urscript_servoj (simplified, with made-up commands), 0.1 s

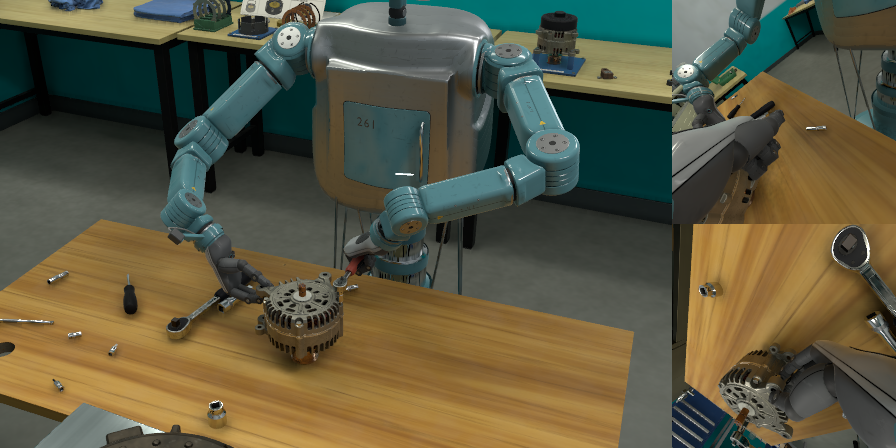R joints 52 34 -51 74 -79 61 -69, 562 -92 131, 13 99 1, 0 1 -100, 7, tips 18 38 122, 22 67 126, 4 53 121. L joints 83 33 -94 92 105 -57 -43, 434 73 103, -14 9 -99, 10 99 8, 0, tips 54 -100 78, 24 -43 56, 5 -40 53. Torso joints 288. Base. Camera 1671 512 958, -81 -33 -48, -38 93 -1
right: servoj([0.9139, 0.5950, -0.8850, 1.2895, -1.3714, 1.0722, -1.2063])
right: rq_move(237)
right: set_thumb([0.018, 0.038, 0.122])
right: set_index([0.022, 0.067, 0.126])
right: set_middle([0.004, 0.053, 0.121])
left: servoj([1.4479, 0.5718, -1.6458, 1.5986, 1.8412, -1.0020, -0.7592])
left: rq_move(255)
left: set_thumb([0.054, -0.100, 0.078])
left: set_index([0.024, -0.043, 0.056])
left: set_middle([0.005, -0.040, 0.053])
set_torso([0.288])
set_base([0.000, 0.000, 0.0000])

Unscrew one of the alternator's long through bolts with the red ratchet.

right: servoj([0.9117, 0.5902, -0.8856, 1.2789, -1.3701, 1.0738, -1.2137])
right: rq_move(254)
right: set_thumb([0.022, 0.067, 0.107])
right: set_index([0.020, 0.047, 0.120])
right: set_middle([0.004, 0.053, 0.122])
left: servoj([1.4857, 0.5275, -1.7248, 1.6983, 1.5842, -0.7919, -0.1785])
left: set_index([0.023, -0.048, 0.055])
left: set_middle([0.005, -0.046, 0.052])
set_base([0.000, 0.000, 0.0002])
